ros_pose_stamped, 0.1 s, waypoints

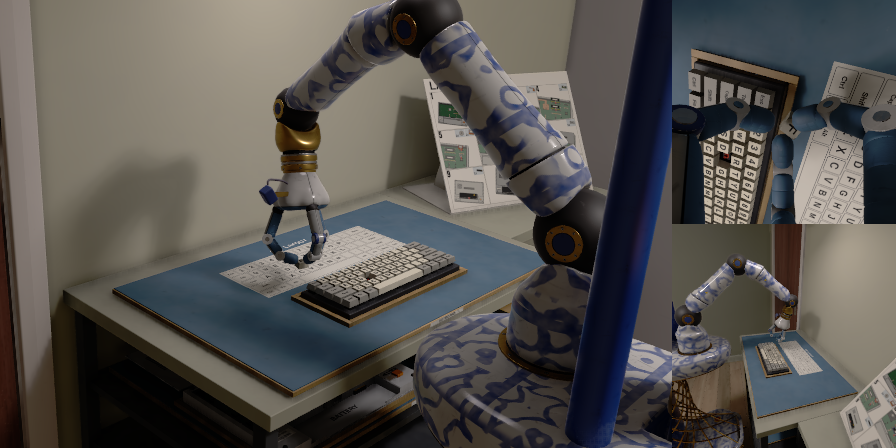R 505 28 67, -29 16 -94, 89 -31 -33, 17, tips 0 -17 131, 15 8 132, -14 7 132. Base. Camera -382 976 635, 61 -71 -36, -74 -67 6
pose: {position: {x: 0.5050, y: 0.0279, z: 0.0672}, orientation: {x: -0.806, y: -0.568, z: 0.071, w: 0.152}}
gripper: {position: 0.0170}
thumb: {thumb_x: 0.0000, thumb_y: -0.0170, thumb_z: 0.1314}
index: {index_x: 0.0147, index_y: 0.0076, index_z: 0.1322}
middle: {middle_x: -0.0143, middle_y: 0.0071, middle_z: 0.1323}
base: {forward: 0.0000, left: 0.0000, turn_left: 0.000}

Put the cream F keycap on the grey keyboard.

pose: {position: {x: 0.4516, y: -0.0315, z: 0.0651}, orientation: {x: -0.733, y: -0.658, z: 0.109, w: 0.133}}
gripper: {position: 0.0141}
thumb: {thumb_x: 0.0000, thumb_y: -0.0173, thumb_z: 0.1313}
index: {index_x: 0.0135, index_y: 0.0080, index_z: 0.1319}
middle: {middle_x: -0.0121, middle_y: 0.0070, middle_z: 0.1309}
base: {forward: 0.0002, left: 0.0009, turn_left: 0.000}
